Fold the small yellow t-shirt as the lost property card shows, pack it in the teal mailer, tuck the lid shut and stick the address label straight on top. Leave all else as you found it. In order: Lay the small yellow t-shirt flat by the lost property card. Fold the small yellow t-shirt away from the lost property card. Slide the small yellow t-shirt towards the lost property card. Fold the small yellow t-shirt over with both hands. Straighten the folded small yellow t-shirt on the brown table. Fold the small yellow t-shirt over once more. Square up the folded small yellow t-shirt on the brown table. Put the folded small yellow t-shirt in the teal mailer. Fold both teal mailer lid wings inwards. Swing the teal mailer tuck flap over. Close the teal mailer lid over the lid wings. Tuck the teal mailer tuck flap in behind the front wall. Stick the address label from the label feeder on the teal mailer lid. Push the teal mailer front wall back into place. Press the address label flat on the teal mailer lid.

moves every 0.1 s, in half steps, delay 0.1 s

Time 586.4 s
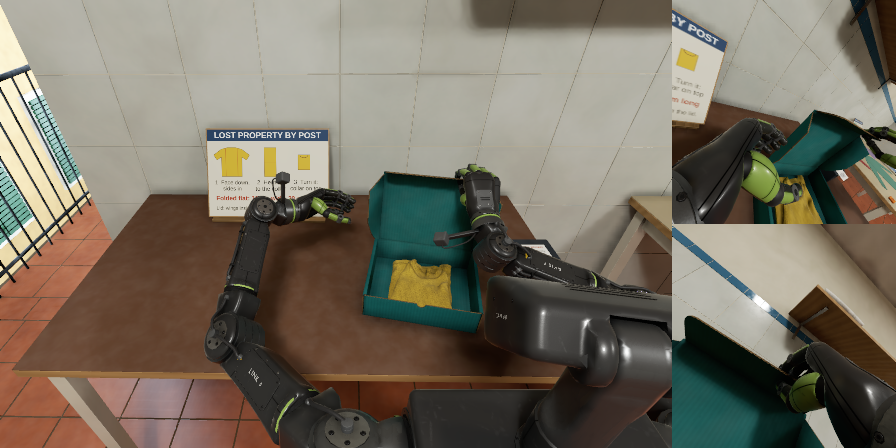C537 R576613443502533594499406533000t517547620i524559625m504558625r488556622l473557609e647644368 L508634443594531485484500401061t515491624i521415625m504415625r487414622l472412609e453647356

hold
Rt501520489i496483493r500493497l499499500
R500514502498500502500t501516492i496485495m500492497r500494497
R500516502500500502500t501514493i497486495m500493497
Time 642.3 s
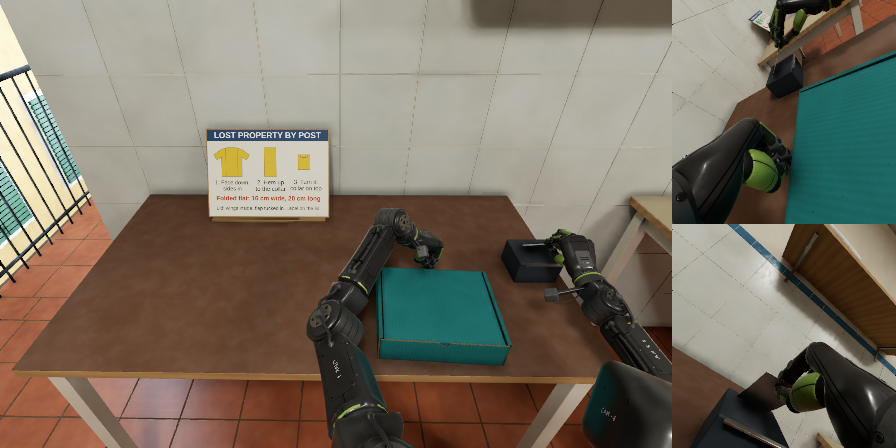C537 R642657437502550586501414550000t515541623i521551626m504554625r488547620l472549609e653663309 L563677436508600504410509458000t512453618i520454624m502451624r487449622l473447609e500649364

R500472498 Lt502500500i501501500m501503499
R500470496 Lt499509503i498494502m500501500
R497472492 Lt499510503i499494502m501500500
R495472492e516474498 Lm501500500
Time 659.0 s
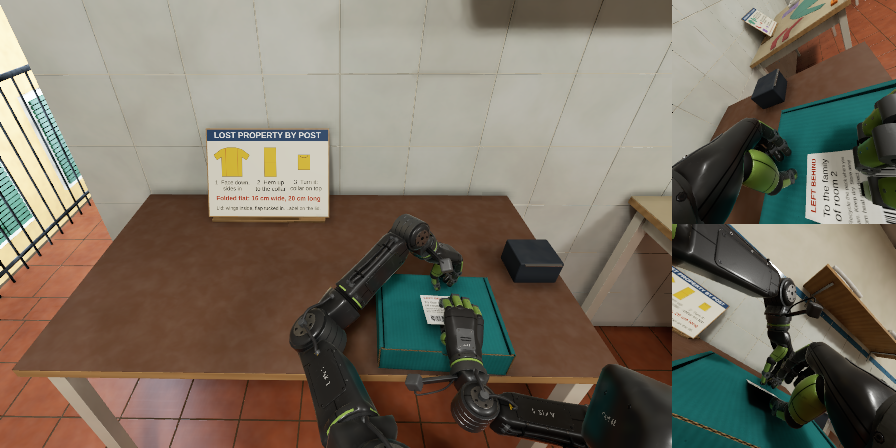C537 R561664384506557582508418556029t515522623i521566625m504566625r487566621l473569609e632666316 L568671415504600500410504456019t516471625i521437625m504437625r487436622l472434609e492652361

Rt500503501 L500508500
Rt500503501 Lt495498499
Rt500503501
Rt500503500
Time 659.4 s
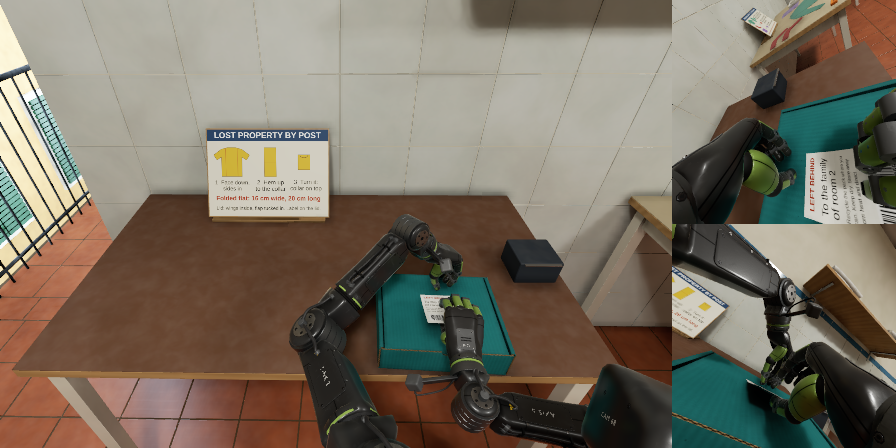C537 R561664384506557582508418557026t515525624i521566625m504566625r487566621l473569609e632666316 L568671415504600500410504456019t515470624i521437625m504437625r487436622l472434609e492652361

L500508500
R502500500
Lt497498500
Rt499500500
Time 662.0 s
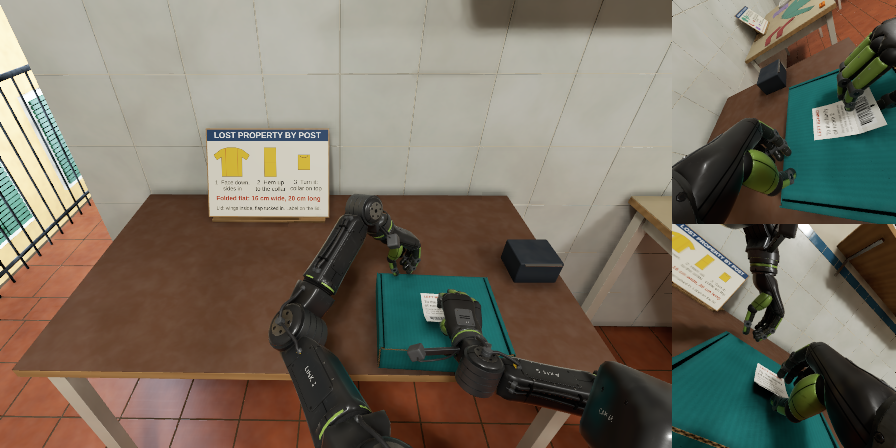C537 R561666387504582556509443582025t515527624i521566625m504566625r487566621l473569609e632651322 L541664420500600493407498462018t515470624i521437625m504437625r487436622l472434609e483646359

R500500502478500502500e495454511 L490496497
R500502502478500500500e497456508 L496498496
R502500502478500500500e497460506
R502500502478500502500e493458507
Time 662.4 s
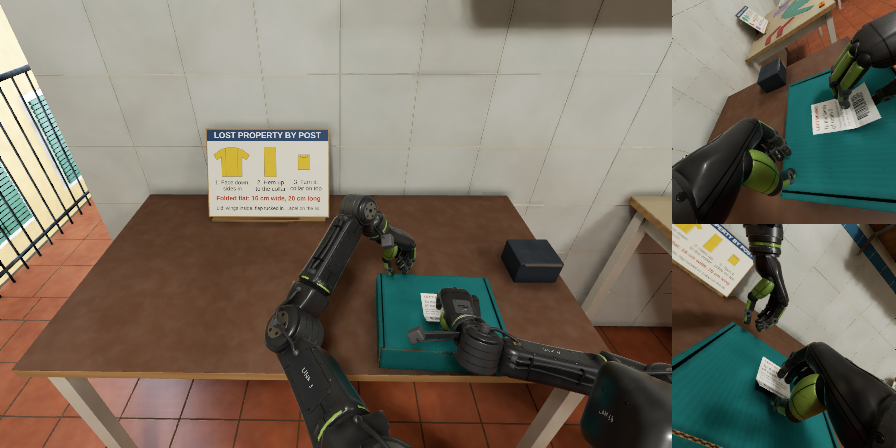C537 R561667387504590544510456589025t514527624i521566625m504566625r487566621l473569609e632641324 L539663420500600493407498462018t515470624i521437625m504437625r487436622l472434609e481646358

R500500502478500502500t501501500e494460505
R500500502478500502500e494464503
R500500502478498502500e490462503 Le500498500
R500502502478500500500e488468503
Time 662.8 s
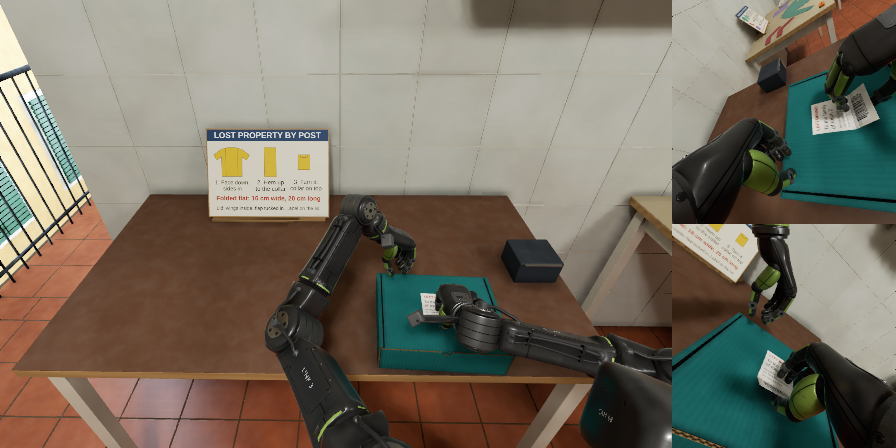C537 R561668387503596528511472595024t515527624i521566625m504566625r487566621l473569609e631633325 L539663419500600493407498462018t515470624i521437625m504437625r487436622l472434609e481646358

R502502502478500500500
R502502502478500502500e484490502 Le500498502
R502504502478500502500e484486502
R502502502480500502500t500500501e482480502
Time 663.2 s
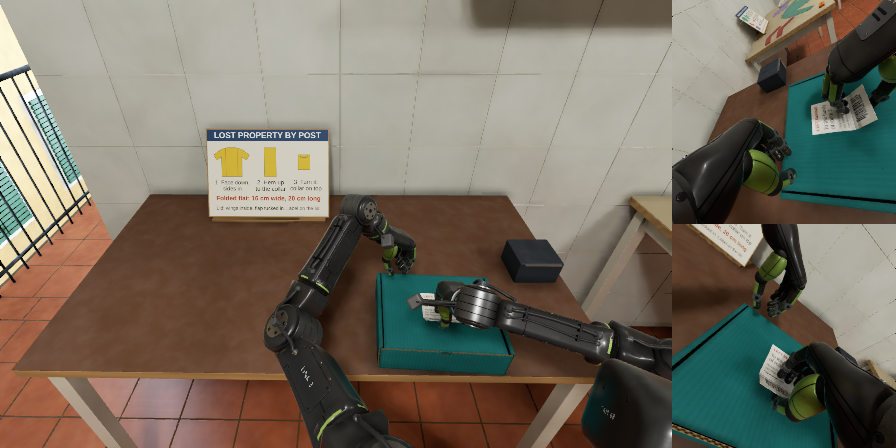C537 R561670388501600509511491599024t515527624i521566625m504566625r487566621l473569609e628628325 L539664419500600493407498462018t515470624i521437625m504437625r487436622l472434609e481645358

R502500502484500502500
R502500500488500501500
R500498500492500501500t500501500
Rt500501499
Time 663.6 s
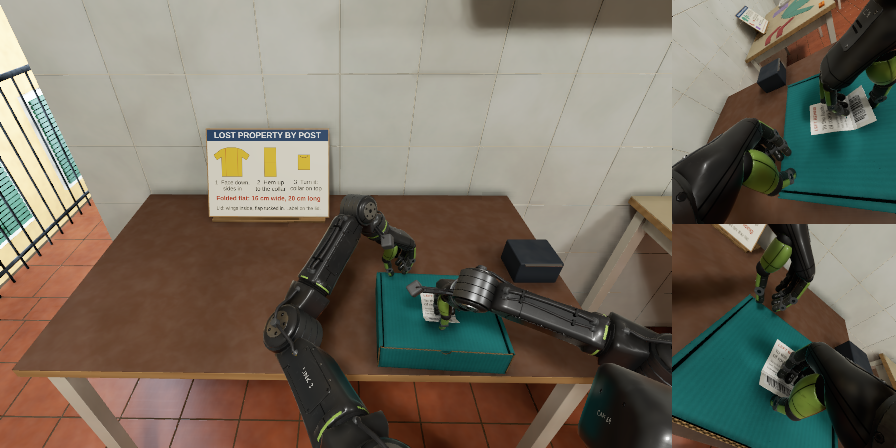C537 R561670388500600498511502599025t515526625i521566625m504566625r487566621l473569609e626626325 L539663419500600493407498462018t515470624i521437625m504437625r487436622l472434609e481646358

hold
hold
hold
hold
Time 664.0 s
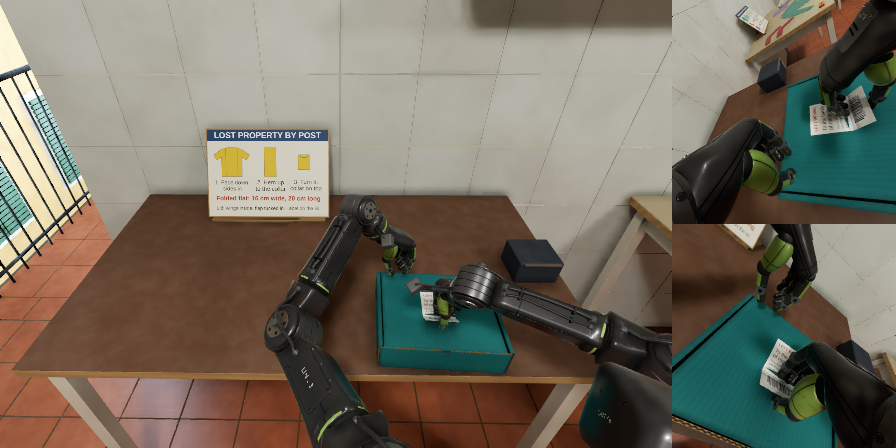C537 R561670388500600495511505599024t515527624i521566625m504566625r487566621l473569609e625626325 L539663419500600493407498462018t515470624i521437625m504437625r487436622l472434609e481645358

hold
R502498496
hold
Rt501499500
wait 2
Rt500499500
R502502496
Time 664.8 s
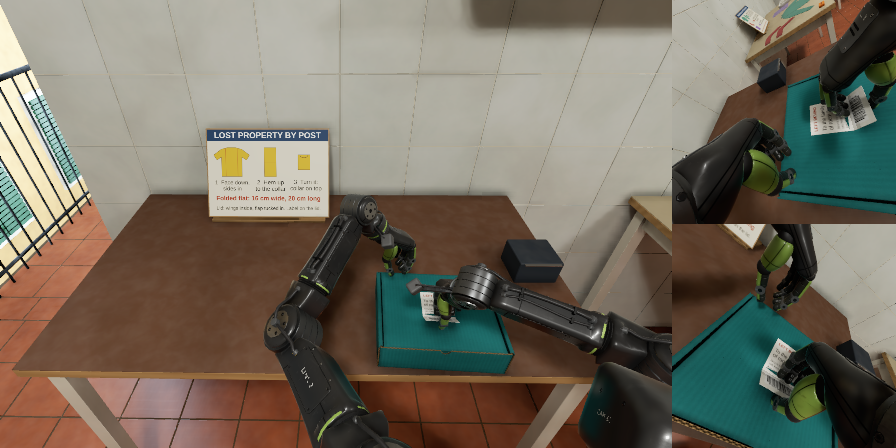C537 R561671388500600495511505599024t516527624i521566625m504566625r487566621l473569609e625626325 L539663420500600493407498462018t515470624i521437625m504437625r487436622l472434609e481646358

R502506496
R502508496
R502510496
Rt500502500r500496500l500495500
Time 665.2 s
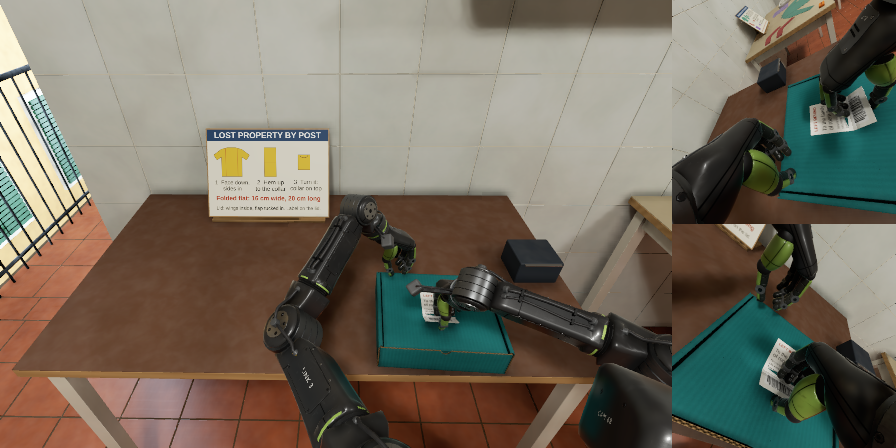C537 R561671388500600496511504599025t515526624i521566625m504566625r487566621l473569609e625626325 L539663419500600493407498462018t515470624i521437625m504437625r487436622l472434609e481645358

Rt500508499i500498500m500498500r500495500
Rt501515496i499495499m500496499
R502508496t501515496i499494499r500499500
R502508496t501508498i500497499m500499499r500502500l500502500
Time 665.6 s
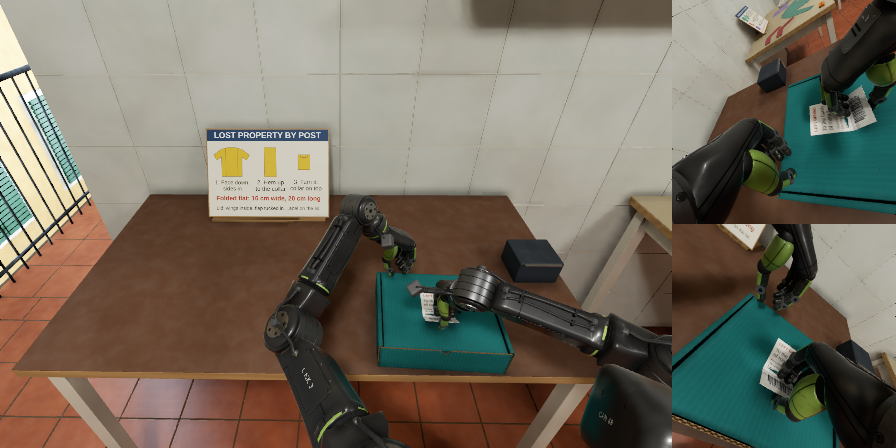C537 R561671387500600496511504599019t515530623i521564624m504565625r487562621l473564609e626626325 L539663419500600493407498462018t515470624i521437625m504437625r487436622l472434609e481646358

R502508496t500496501i500506501m500503500r500507501l500507500
R501508494t500490502i500508501m500505500r500509500l500509500
R501506492t500487502i500510502m500507501r500509500l500508500
R501506490t500487502i500512502m500508502l500505500
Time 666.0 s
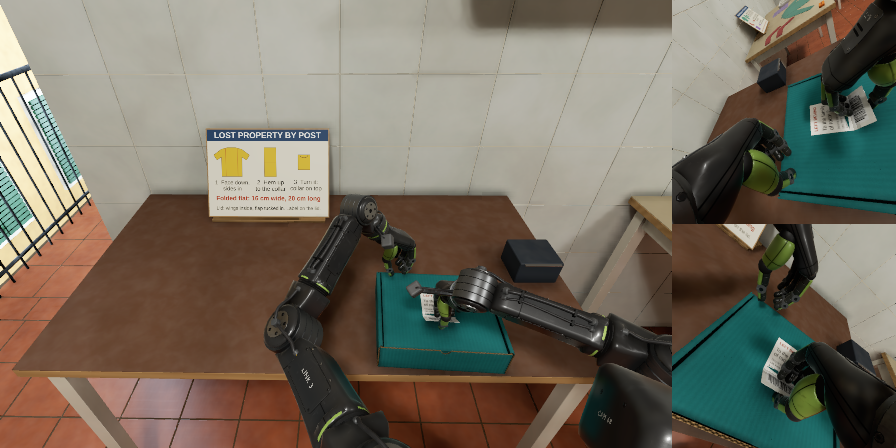C537 R561671387500600496511504599020t515530623i521564624m504567624r487569622l472571609e626626325 L539664420500600493407498462018t515470624i521437625m504437625r487436622l472434609e481646359

R501506488t500484501i500515502m500510502r500504500l500504500
R501508490t500492500i501515502m500509502l500503500
Rt500499499i501514501m500507501
Rt500503500i501512501 L500500500
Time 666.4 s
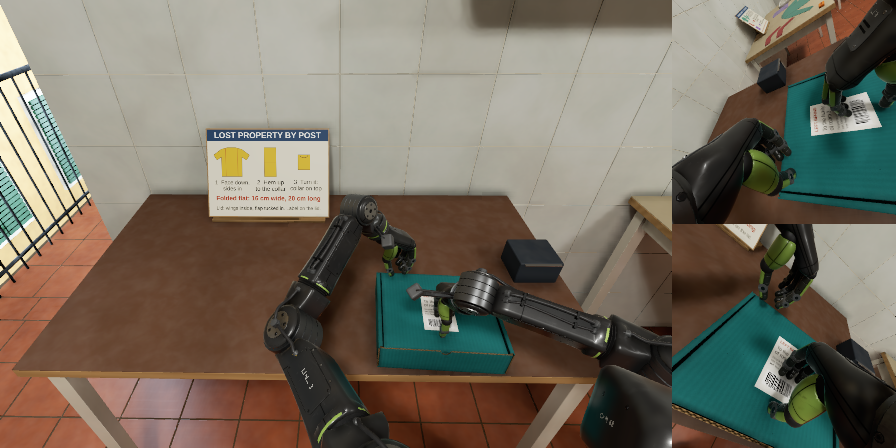C537 R561671385500600496511504599042t515516625i521572625m504574625r487574621l472576609e626626325 L539663419500600493407498462018t515470624i521437625m504437625r487436622l472434609e481645358

Rm499505501
R502508500i501510501
Ri501510501
Rm500503502
hold
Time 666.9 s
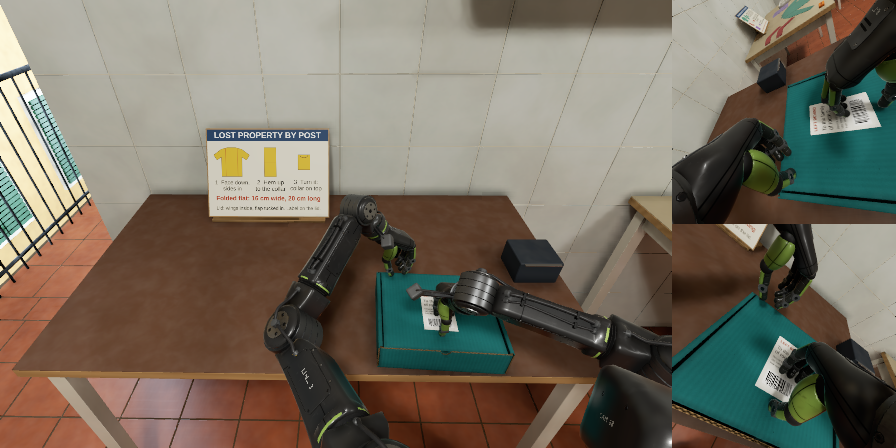C537 R561671385500600496511504599042t515519625i521575625m504577625r487574621l472577609e626626325 L539663419500600493407498462018t515470624i521437625m504437625r487436622l472434609e481646358

Ri500508501m500502502
Rm500501501
R502494498t500502499i499502500m500501500l500499500
R502486498t500509498i499496499m500498499
R502478496t501517496i500489498m500495498r500498500l500498500e498476498
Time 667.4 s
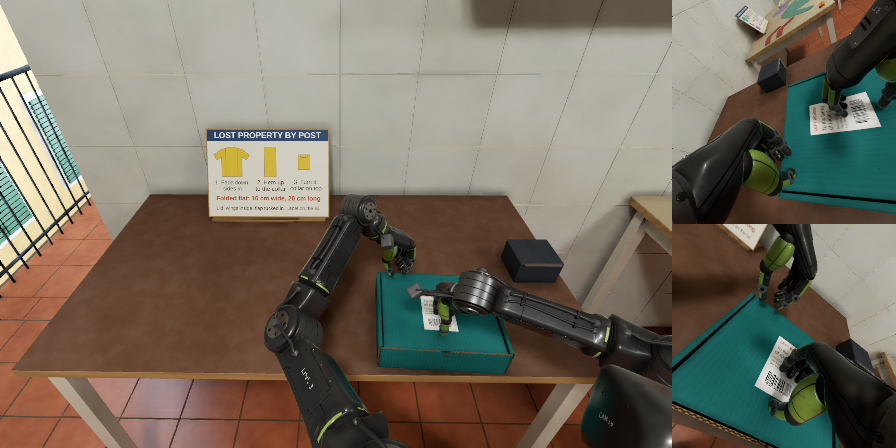C537 R561670385500600496511504599044t515520625i521580626m504577626r487574621l472577609e626626325 L539664419500600493407498462018t515470624i521437625m504437625r487436622l472434609e481646358

R501470490502500500500t502528492i500482497m501491498
R502470484510498499500t499495502i500497501m500497501l500498500
R501482474520496498500t499496502i500500501m500499501
R502492466528496497500t499493502i500502500m500499500r500499500
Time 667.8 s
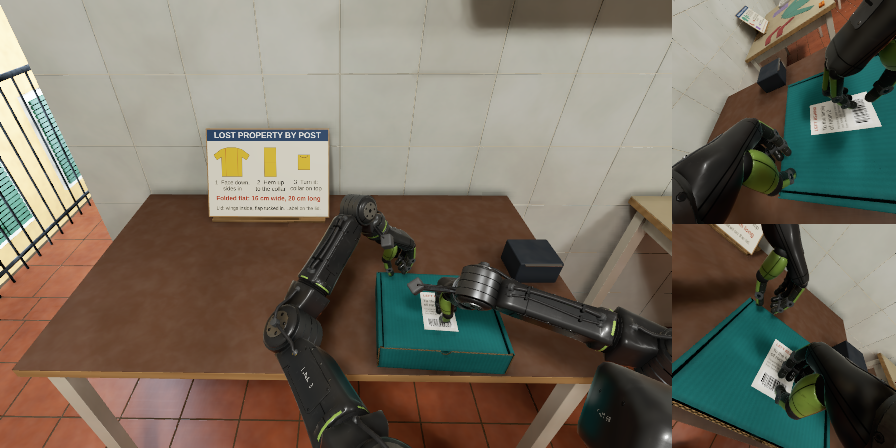C537 R561665384501600498510502599012t517540620i521566624m504570624r487573621l472575609e627622325 L538663419500600493407498462018t515470624i521437625m504437625r487436622l472434609e481646358

R501496458530496499500t500499500i500499500m500499500
R503498453530496499500t500495501m500499500r500498500l500498500
R502498449530496499500t500492502i500501501
R500500448532494496500t500495501i500500501m500499500r500497500l500497500
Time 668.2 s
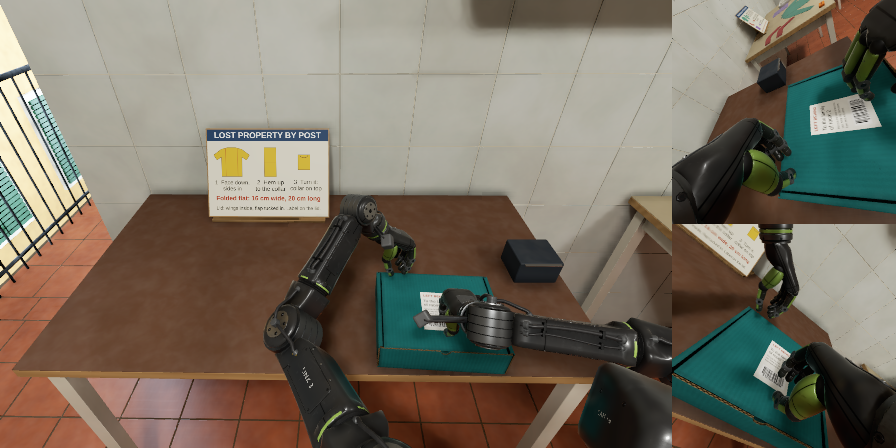C537 R561665378502599517507483598022t515532623i521568625m504569625r487572621l472574609e634621324 L539663419500600493407498462018t515470624i521437625m504437625r487436622l472434609e481646358

R500500450532494496500e506512499
R499502454530496499500t500502500i500499500m500500501e502532502
R499508456530498499500t500508499i500496499m500499500e494550505
R497516456530498499500t500502500i500497499r500499500l500499500e491554505 Le500496500
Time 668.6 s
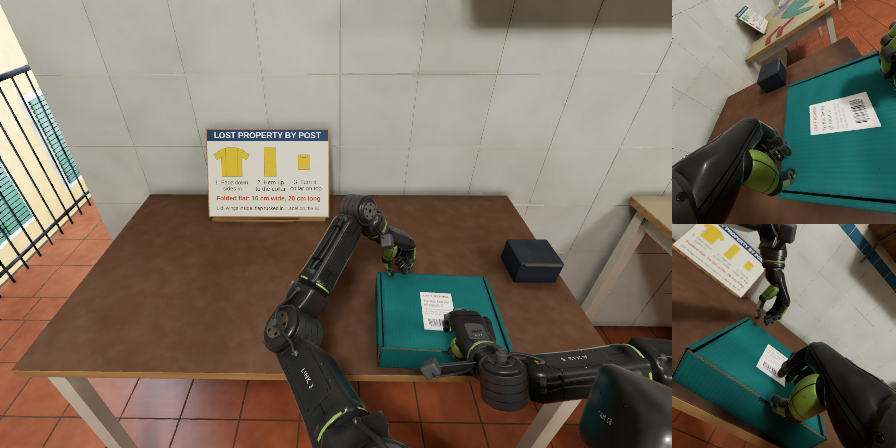C537 R561664369502592540503460592028t515526624i521569626m504569625r487569621l472571609e637624323 L539663419500600493407498462018t515470624i521437625m504437625r487436622l472434609e481646358

R495522458530498499500t500499500i500499500m500498500e484554504 Le500498500
R494530464530498499500m500498500r500499500l500498500e482560502
R495532476530498499500e482562498
R496536484526500499500e485562496
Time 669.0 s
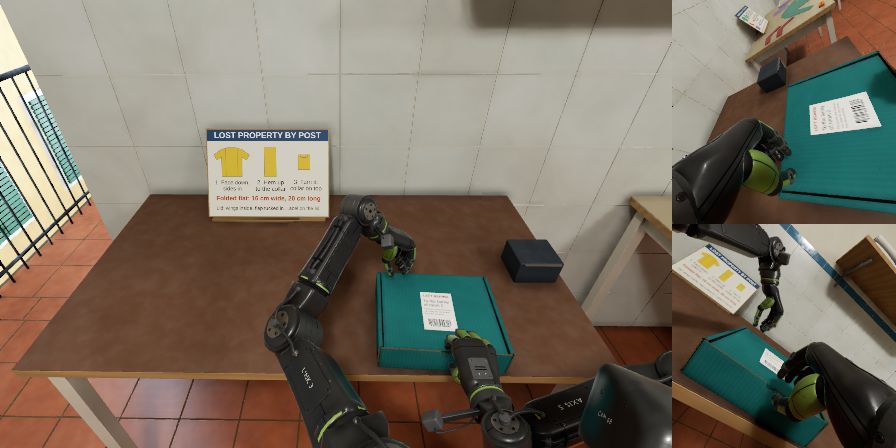C537 R560668361502580560501440580024t515528624i521566625m504568625r487568621l472570609e634636324 L539664419500600493407498462018t515470624i521437625m504437625r487436622l472434609e481646358

R499542492520500500500e491562491
R500540496514500500500e497554490
R500534498510500501500e499546490
R500524498508500499500e499532492
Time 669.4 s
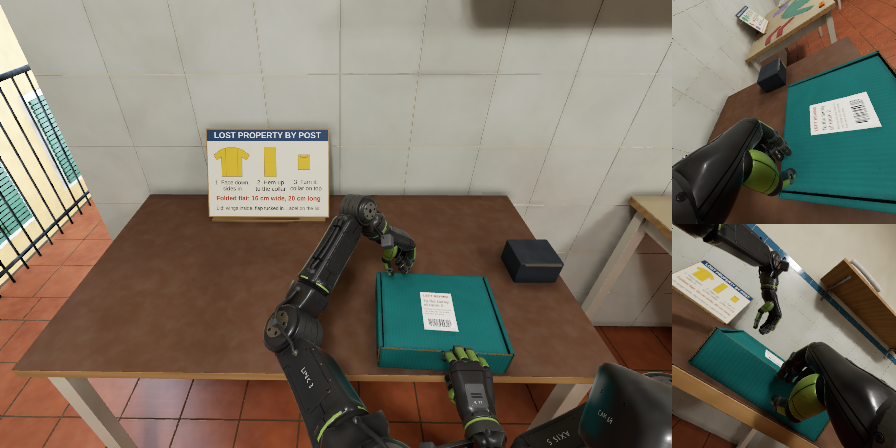C537 R560677359501568573500427568025t515527624i521567625m504566625r487567621l472569609e633649322 L539664419500600493407498462018t515470624i521437625m504437625r487436622l472434609e481645358

hold
R502502498
hold
R500498498
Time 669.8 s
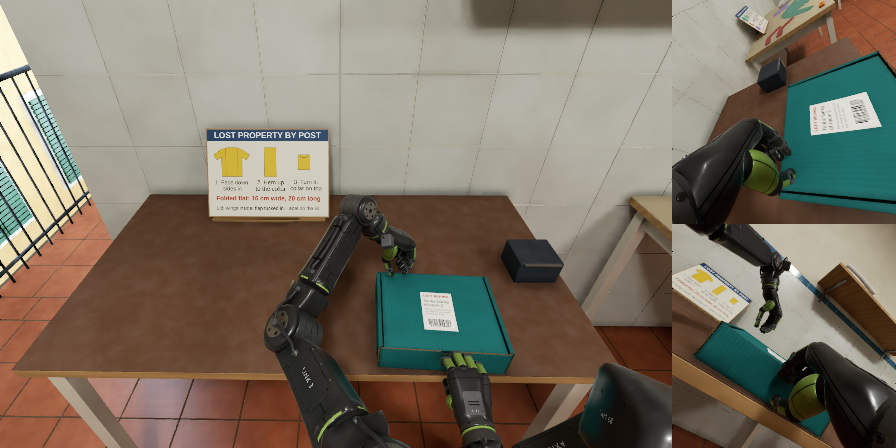C537 R559680359502565576500424565025t515527624i521567625m504566625r487567621l472569609e632653321 L539663419500600493407498462018t515470624i521437625m504437625r487436622l472434609e481645358

R500498500
R500498504e502512496
R501500508500500502500e505518493
R499500512502500502500e505518493
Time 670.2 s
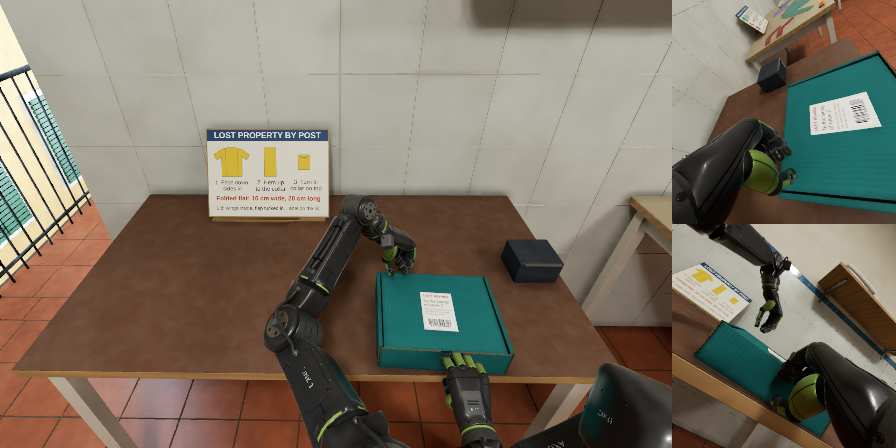C537 R559681359502565576500424565025t515527624i521567625m504566625r487567621l472569609e633654321 L539664419500600493407498462018t515470624i521437625m504437625r487436622l472434609e481646358

R500500514e503516494
R500500516e505516493
R502498516e505514493
R500498518500498502500e505512493
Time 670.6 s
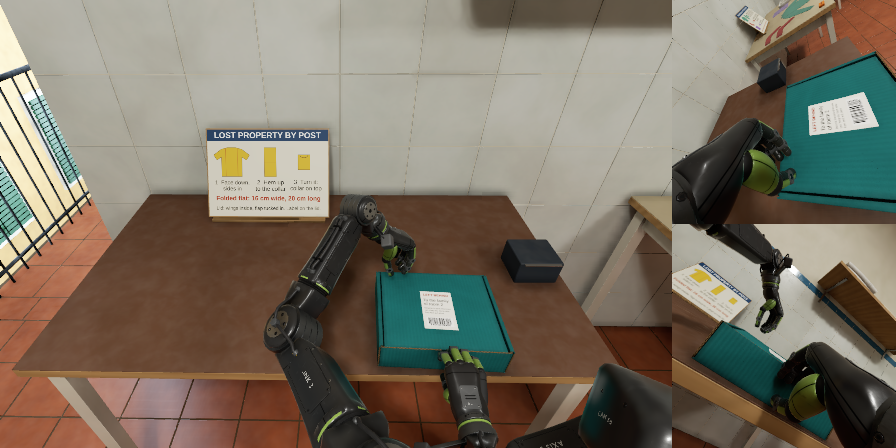C537 R559681363501565576501424565024t515527624i521567625m504566625r487567621l472569609e634657319 L539663419500600493407498462018t515470624i521437625m504437625r487436622l472434609e481646358

R500498518e505512493
R502498518e505514493
R502498518e503514494
R502498518e503514494
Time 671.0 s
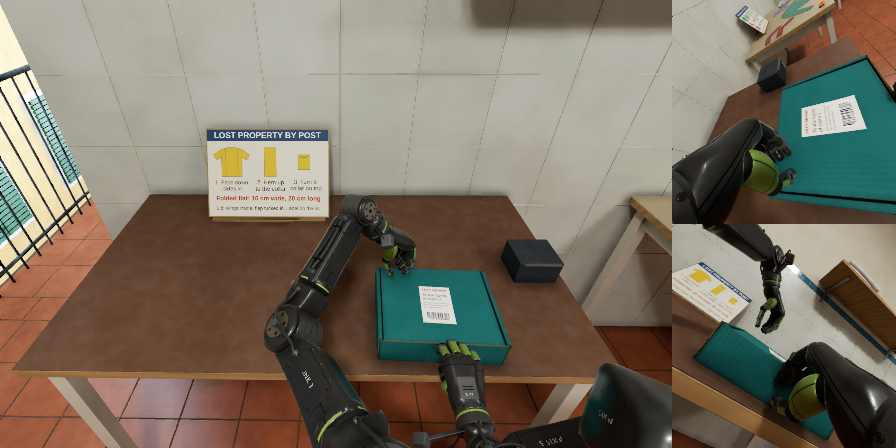C537 R559681367500565576501424565024t515527624i521567625m504566625r487567621l472569609e635660318 L539664419500600493407498462018t515470624i521437625m504437625r487436622l472434609e481646358

R502498518m500501500e503512494
R502498518502498500500e503512494
R504498516e503512494
R504498516m500501501e503514494
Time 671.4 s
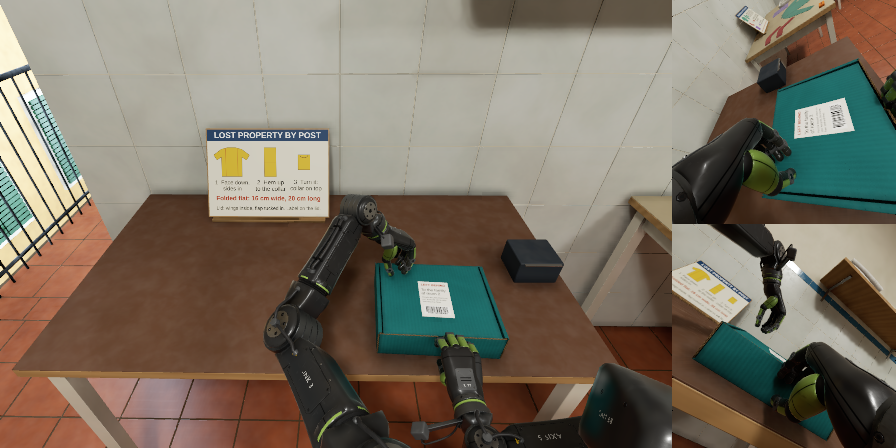C537 R559681371500565576500424565024t515527624i521567625m504566625r487567621l472569609e636663317 L539663419500600493407498462018t515470624i521437625m504437625r487436622l472434609e481645358

R503498512m500501501e501514492
R503498510e501514492
R503498506e499512494
Re500508496
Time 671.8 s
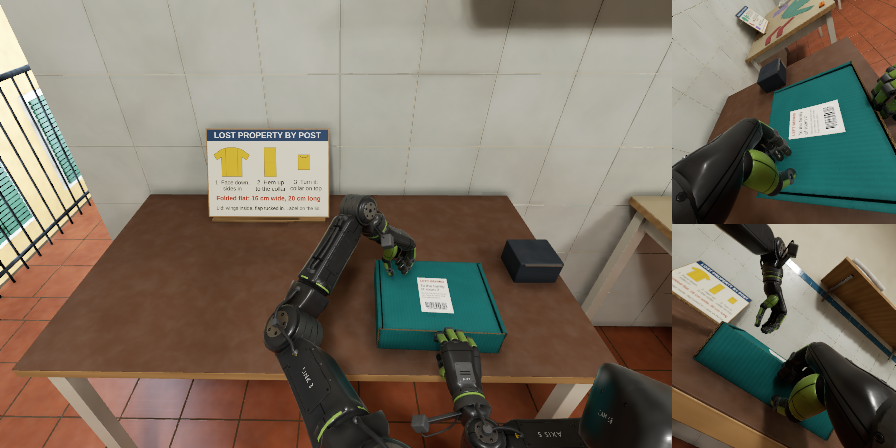C537 R559681375500564577500423564024t515527624i521567625m504566626r487567621l472569609e637666315 L539663419500600493407498462018t515470624i521437625m504437625r487436622l472434609e481645358

hold
Rm500501500
hold
L506498497500498500500
L516498496500494500500
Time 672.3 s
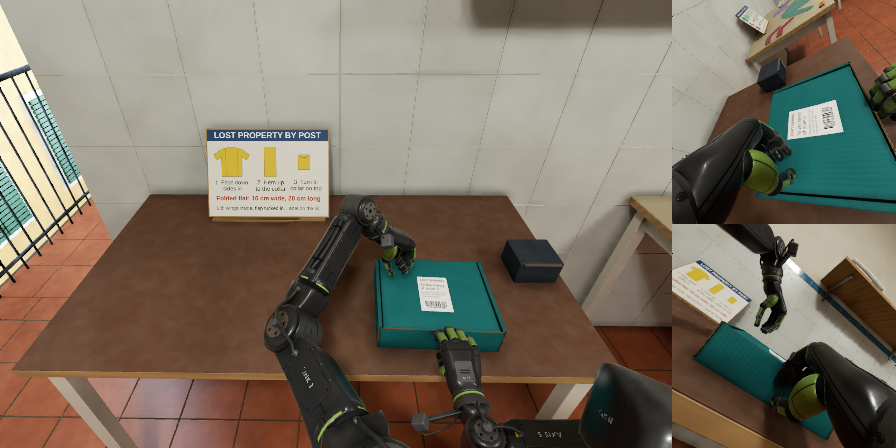C537 R559681375500564577500423564025t515527624i521567625m504567625r487567621l472569609e637667314 L539664419500600493407498462018t515470624i521437625m504437625r487436622l472434609e481645358

L528498495500488500500
L538498496500484500500
L544500495500480502500
L550500494500478502500
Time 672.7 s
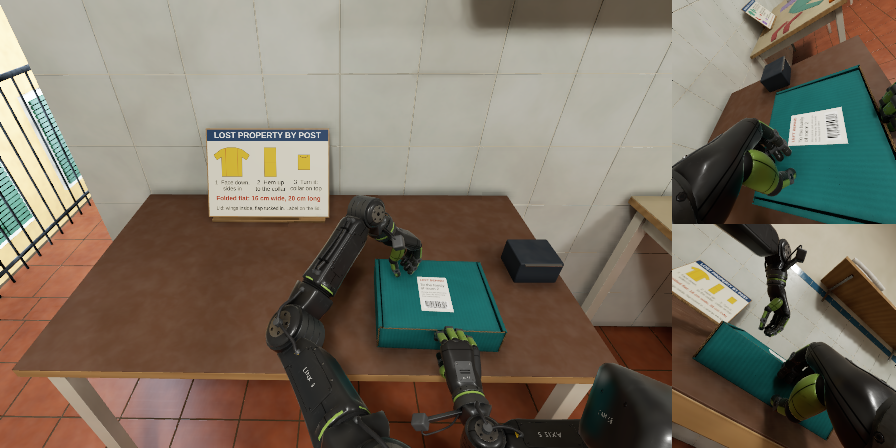C537 R559681375500564577500423564025t515527624i521567625m504567625r487567621l472569609e637667314 L544664419501600493411498455018t515470624i521437625m504437625r487436622l472434609e482646359

Rm500499500 L552502496500476502500
L552504498500476502500
L554504498502474502500
L554506498502470502500
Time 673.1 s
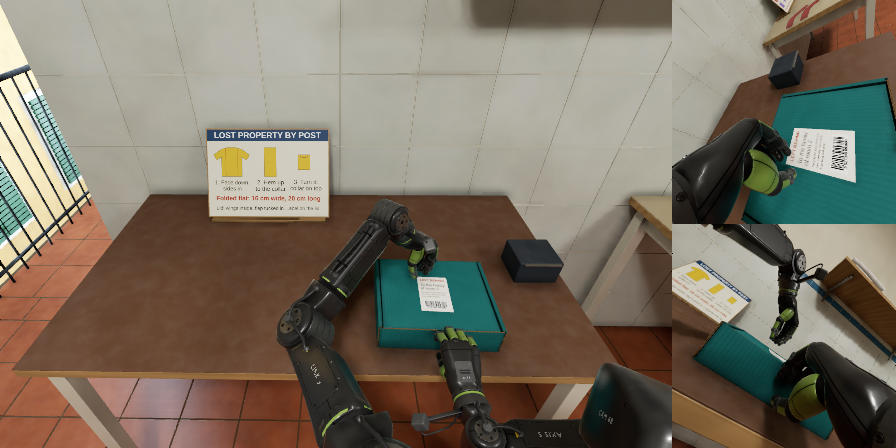C537 R559681375500564577500423564024t515527624i521567625m504566625r487567621l472569609e637667314 L554665419500600493420496440018t515470624i521437625m504437625r487436622l472434609e487647361

L552508498500470502500
L542510497500472502500
L530512497500478502500
Rm500501500 L518516498
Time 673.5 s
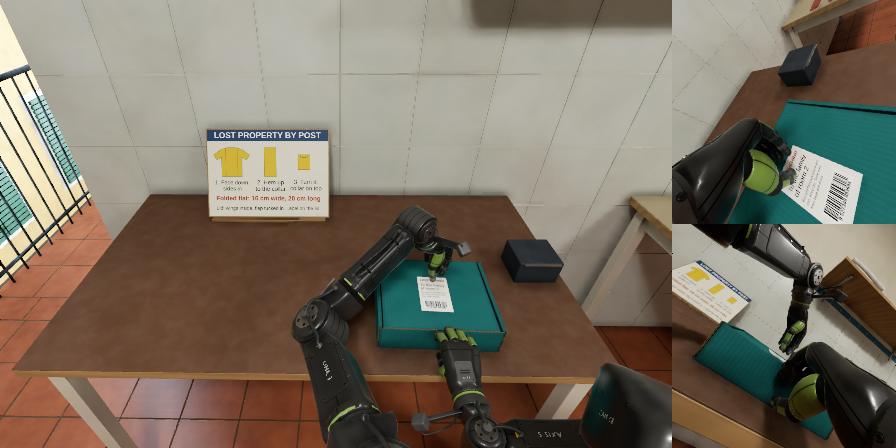C537 R559681375500564577500423564024t515527624i521567625m504566625r487567621l472569609e637667314 L565667419500600494435495424018t515470624i521437625m504437625r487436622l472434609e494648363

L508516497
hold
hold
hold
